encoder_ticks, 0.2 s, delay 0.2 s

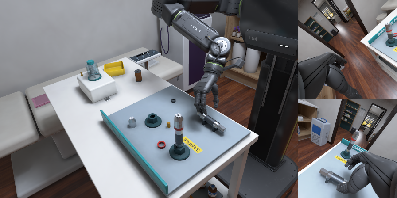R joints 102 24 -119 127 34 -66 129, 448 17 88, 9 31 -95, 100 1 9, 46, tips 13 10 105, 20 68 105, 5 69 105, -8 34 56, -18 33 50. L joints -22 114 31 121 84 -58 51, 482 304 244, 0 0 -100, -100 0 0, 81, tips 13 10 103, 18 -89 104, 3 -89 105, -11 -90 102, -24 -88 86. Torso joints 715. Base. Camera 898 385 540, -42 -70 -58, -82 57 -10
3211,2322,693,3493,2434,1298,3513,46,13,10,105,20,68,105,5,69,105,-8,34,56,-18,33,50,1795,3343,2396,3430,3004,1392,2626,81,13,10,103,18,-89,104,3,-89,105,-11,-90,102,-24,-88,86,715,0,0,2048

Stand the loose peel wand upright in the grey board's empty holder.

3210,2317,692,3489,2440,1292,3511,47,13,9,105,20,69,105,5,69,105,-8,34,55,-17,33,50,1795,3342,2396,3430,3005,1392,2625,81,13,10,103,18,-89,104,3,-89,105,-11,-90,102,-24,-88,86,715,0,0,2048
